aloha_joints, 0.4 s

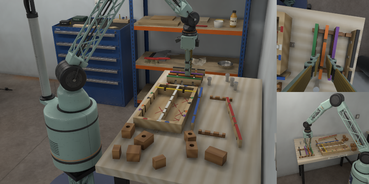R joints 20 33 104 0 43 -135, 728 -253 918, 0 0 -100, 90 43 0, 24. Torso joints 21. Base. Camera -787 -1360 1682, 62 65 -44, 71 -71 -4
[0.348, 0.572, 1.822, 0.002, 0.748, -2.362, 0.14, 0.021, 0.000, 0.000, 0.000]

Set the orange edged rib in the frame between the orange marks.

[0.348, 0.593, 1.837, 0.002, 0.711, -2.362, 0.14, 0.021, 0.000, 0.000, 0.000]
